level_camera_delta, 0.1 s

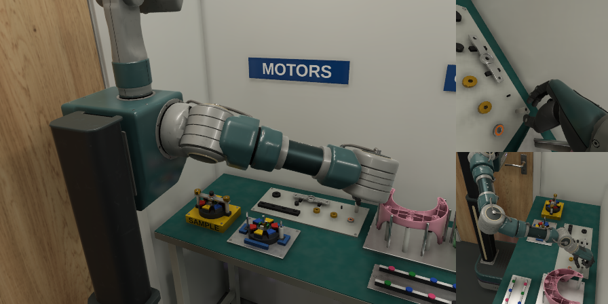R 389 681 1090, 21 98 1, 17 -5 98, 24, tips 15 27 124, 23 66 125, 7 66 125, -10 40 66, -22 39 59. Base. Camera 737, -3 41 91, 100 7 0

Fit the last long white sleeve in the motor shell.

R499511500500500500501t500499500i500500500m500500500r500500501l500500500 B500500500
